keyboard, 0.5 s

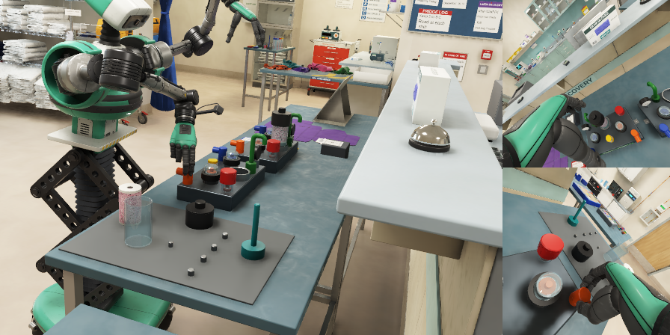R -151 484 1344, 0 100 -1, 11 -1 -99, 22, tips 16 29 124, 23 65 125, 7 65 125, -10 43 56, -22 42 51. L -15 128 1756, 0 100 0, -98 0 21, 96, tips 15 12 123, 21 -106 124, 4 -106 125, -13 -107 122, -28 -104 102. Base. Camera 575, 3 33 95, 100 -8 0

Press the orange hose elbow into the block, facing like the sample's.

R> f5 q2 x15 thumb 0 3 -2 middle 0 -2 -1
